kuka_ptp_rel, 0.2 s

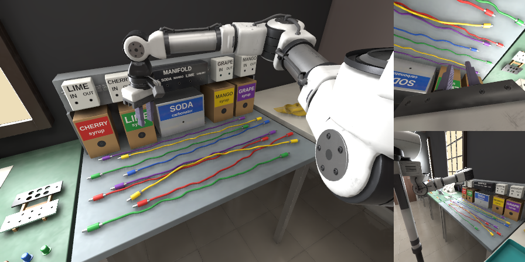R joints 32 103 -87 104 97 -83 41, 729 194 222, 14 8 -99, -52 85 0, 29. Torso joints 652. Base. Camera 184 253 499, 77 -34 -54, -43 -90 -5

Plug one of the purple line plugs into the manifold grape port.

PTP_REL {A1 -5.52, A2 -3.53, A3 -3.15, A4 -6.53, A5 -3.93, A6 4.56, A7 -6.78}
SET_torso({t1 0.9})
